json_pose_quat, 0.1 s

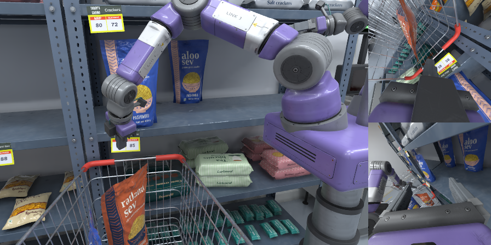R 349 -7 1267, 42 89 -19, 84 -46 -28, 94. L 279 620 927, 46 5 -88, 76 48 43, 0. Camera -472 603 1242, 92 -24 -32, -26 -97 -1
{"right": {"position": [0.349, -0.007, 1.267], "rotation": [0.415, -0.705, -0.311, -0.484], "gripper": 0.094}, "left": {"position": [0.279, 0.620, 0.927], "rotation": [0.193, 0.489, 0.838, 0.145], "gripper": 0.000}}

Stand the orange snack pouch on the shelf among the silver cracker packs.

{"left": {"position": [0.278, 0.618, 0.921], "rotation": [0.191, 0.482, 0.842, 0.146], "gripper": 0.040}}
